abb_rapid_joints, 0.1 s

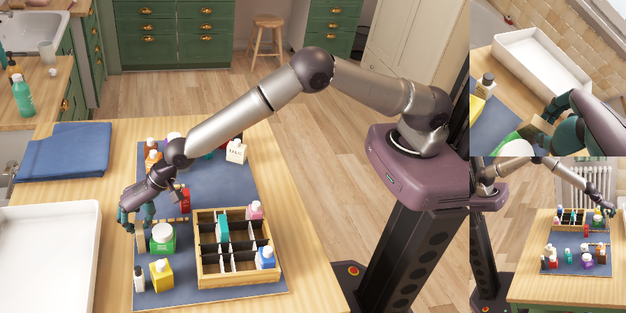R joints -2 70 -1 56 15 17 -19, 791 43 88, 2 0 -100, 99 13 2, 18, tips 15 30 124, 23 63 125, 7 62 125, -10 40 66, -22 39 59. Torso joints 811. Base. Camera 707 745 872, -17 -76 -63, -98 17 6
MoveAbsJ [-1.6,69.8,-1.0,55.7,15.5,16.9,-19.2], vmax, fine, tool0;
g_MoveTo 17.7;
Set_thumb [14.8,29.6,124.4];
Set_index [23.2,62.7,125.2];
Set_middle [6.6,61.9,125.4];
Set_ring [-9.9,40.2,65.7];
Set_little [-21.5,39.1,59.3];
Set_torso [810.8];
Set_base [0.0,0.0,0.0];

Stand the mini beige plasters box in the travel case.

MoveAbsJ [-1.6,69.2,-1.0,56.2,15.5,17.0,-19.2], vmax, fine, tool0;
g_MoveTo 0.8;
Set_thumb [16.8,49.6,117.4];
Set_index [22.2,54.7,122.2];
Set_middle [5.5,52.7,122.1];
Set_ring [-9.9,40.2,63.0];
Set_little [-20.5,39.1,56.4];
Set_base [-0.1,-0.2,0.0];
